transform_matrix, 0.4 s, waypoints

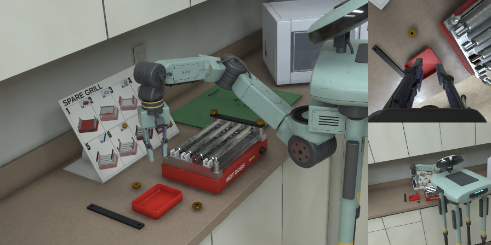R 651 196 152, 1 1 -100, -79 -61 -1, 29. Base. Camera 32 1466 894, 35 -84 -42, -93 -35 -7
matrix: 0.608 -0.794 0.010 0.651 -0.794 -0.608 0.005 0.196 0.002 -0.011 -1.000 0.152; gripper: 0.029
base: 0.000 0.000 0.000

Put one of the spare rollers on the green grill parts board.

matrix: 0.171 -0.985 -0.003 0.582 -0.985 -0.171 0.003 0.084 -0.003 0.002 -1.000 0.158
